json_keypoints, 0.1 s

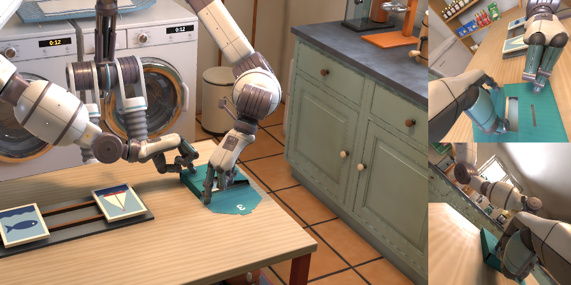R 628 60 41, 24 62 -75, 1 77 64, 0, tips 30 54 100, 25 62 154, 8 54 93. L 719 120 27, -12 7 -99, -57 81 13, 49, tips 22 -19 153, 30 -123 154, 9 -54 83. Base. Camera 2026 -499 937, -80 36 -47, 39 92 4
{"right": {"points": [598.4, -13.9, 130.6, 627.6, 52.6, 34.6, 627.7, 68.0, 47.4], "thumb": [29.5, 54.4, 99.9], "index": [25.4, 62.3, 154.4], "middle": [8.1, 54.5, 93.0]}, "left": {"points": [733.1, 111.7, 146.0, 699.1, 148.3, 31.5, 738.9, 92.1, 22.8], "thumb": [21.6, -18.8, 153.3], "index": [30.2, -122.8, 154.5], "middle": [8.7, -54.4, 82.9]}, "base": [0.0, 0.0, 0.000]}

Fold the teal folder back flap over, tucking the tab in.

{"right": {"points": [598.7, -13.8, 130.3, 627.9, 52.8, 34.2, 628.0, 68.1, 47.0], "thumb": [29.9, 55.3, 99.3], "index": [24.6, 65.0, 155.0]}, "left": {"points": [733.4, 111.3, 144.3, 696.2, 152.5, 30.7, 741.8, 88.2, 20.3], "thumb": [18.6, -7.7, 153.8], "index": [29.2, -120.9, 154.5], "middle": [8.7, -54.3, 82.9]}, "base": [0.0, -0.2, 0.000]}
